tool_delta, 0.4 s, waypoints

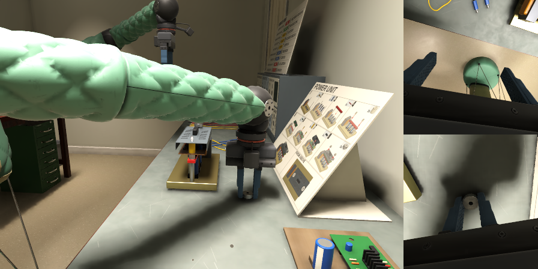R 113 288 590, -1 100 0, 100 0 -9, 24. L -128 2 1031, 0 100 0, -4 0 -100, 110. Camera 1107, 0 24 97, 100 -1 0

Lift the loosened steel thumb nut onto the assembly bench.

R500500504500500500497 L500500500500500500500
